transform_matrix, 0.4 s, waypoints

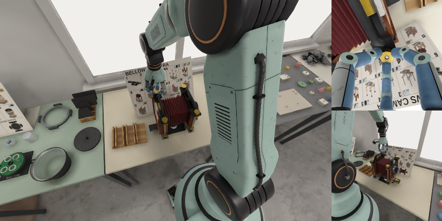R 471 4 258, 0 0 -100, 90 43 0, 19, tips 0 -18 146, 15 9 146, -16 9 146. Base. Camera 33 177 771, 50 -26 -83, -46 -89 0
matrix: -0.428 0.904 0.004 0.471 0.904 0.428 -0.003 0.004 -0.005 0.003 -1.000 0.258; gripper: 0.019; thumb: 0.000 -0.018 0.146; index: 0.015 0.009 0.146; middle: -0.016 0.009 0.146
base: 0.000 0.000 0.000

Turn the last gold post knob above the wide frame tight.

matrix: -0.268 0.963 0.006 0.471 0.963 0.268 0.000 0.004 -0.001 0.006 -1.000 0.259; gripper: 0.005; thumb: 0.000 -0.008 0.141; index: 0.003 0.002 0.139; middle: -0.005 0.002 0.140
